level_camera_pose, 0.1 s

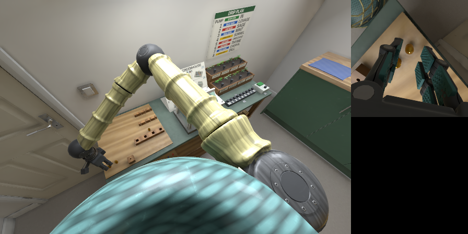R -411 740 213, 0 100 -1, -87 1 49, 34. Base. Head -25 53. Camera 1664, 0 80 60, 100 0 0
R397685303500600499413501549034 B500500500 E500500

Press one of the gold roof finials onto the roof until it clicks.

R397686303500600500413500549034 E501500
